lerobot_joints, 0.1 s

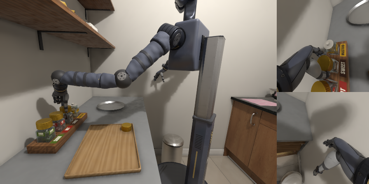R joints 102 85 -129 125 39 -44 63, 442 -359 221, 0 0 -100, 100 0 0, 96, tips 15 -12 123, 21 106 124, 4 106 125, -13 107 122, -28 104 102. L joints 25 40 21 53 53 -72 -56, 531 591 128, -1 0 -100, -97 26 1, 58, tips 15 -8 125, 24 -81 126, 6 -80 126, -10 -43 56, -22 -42 51. Torso joints 883. Base. Camera -249 866 395, 61 -76 -22, -78 -63 2
{"right_j1.pos": 102.3, "right_j2.pos": 85.4, "right_j3.pos": -129.3, "right_j4.pos": 125.0, "right_j5.pos": 39.1, "right_j6.pos": -44.0, "right_j7.pos": 63.1, "right_grip.pos": 100, "right_thumb_x.pos": 15.0, "right_thumb_y.pos": -12.0, "right_thumb_z.pos": 123.1, "right_index_x.pos": 21.1, "right_index_y.pos": 105.6, "right_index_z.pos": 124.2, "right_middle_x.pos": 4.0, "right_middle_y.pos": 106.3, "right_middle_z.pos": 125.3, "right_ring_x.pos": -12.5, "right_ring_y.pos": 106.7, "right_ring_z.pos": 121.6, "right_little_x.pos": -28.1, "right_little_y.pos": 104.4, "right_little_z.pos": 102.2, "left_j1.pos": 24.6, "left_j2.pos": 39.5, "left_j3.pos": 20.8, "left_j4.pos": 53.5, "left_j5.pos": 53.0, "left_j6.pos": -71.6, "left_j7.pos": -56.1, "left_grip.pos": 60, "left_thumb_x.pos": 15.2, "left_thumb_y.pos": -7.6, "left_thumb_z.pos": 124.6, "left_index_x.pos": 23.9, "left_index_y.pos": -80.9, "left_index_z.pos": 125.7, "left_middle_x.pos": 6.4, "left_middle_y.pos": -80.4, "left_middle_z.pos": 125.8, "left_ring_x.pos": -10.0, "left_ring_y.pos": -43.2, "left_ring_z.pos": 55.6, "left_little_x.pos": -21.8, "left_little_y.pos": -41.6, "left_little_z.pos": 50.9, "t1.pos": 882.6, "forward.pos": 0.0, "left.pos": 0.0, "turn_left.pos": 0.0}

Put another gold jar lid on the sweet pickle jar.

{"right_j1.pos": 102.4, "right_j2.pos": 85.4, "right_j3.pos": -129.3, "right_j4.pos": 124.8, "right_j5.pos": 39.4, "right_j6.pos": -44.0, "right_j7.pos": 62.8, "right_grip.pos": 100, "right_thumb_x.pos": 14.9, "right_thumb_y.pos": -12.0, "right_thumb_z.pos": 123.1, "right_index_x.pos": 21.1, "right_index_y.pos": 105.6, "right_index_z.pos": 124.3, "right_middle_x.pos": 3.9, "right_middle_y.pos": 106.3, "right_middle_z.pos": 125.3, "right_ring_x.pos": -12.6, "right_ring_y.pos": 106.7, "right_ring_z.pos": 121.6, "right_little_x.pos": -28.2, "right_little_y.pos": 104.3, "right_little_z.pos": 102.2, "left_j1.pos": 18.2, "left_j2.pos": 34.3, "left_j3.pos": 24.6, "left_j4.pos": 66.9, "left_j5.pos": 37.5, "left_j6.pos": -66.0, "left_j7.pos": -27.3, "left_grip.pos": 71, "left_thumb_x.pos": 15.2, "left_thumb_y.pos": -3.9, "left_thumb_z.pos": 124.5, "left_index_x.pos": 23.9, "left_index_y.pos": -87.4, "left_index_z.pos": 125.7, "left_middle_x.pos": 6.4, "left_middle_y.pos": -87.0, "left_middle_z.pos": 125.7, "left_ring_x.pos": -10.0, "left_ring_y.pos": -41.2, "left_ring_z.pos": 59.6, "left_little_x.pos": -21.8, "left_little_y.pos": -40.6, "left_little_z.pos": 54.4, "t1.pos": 881.9, "forward.pos": 0.0, "left.pos": 0.1, "turn_left.pos": 0.0}
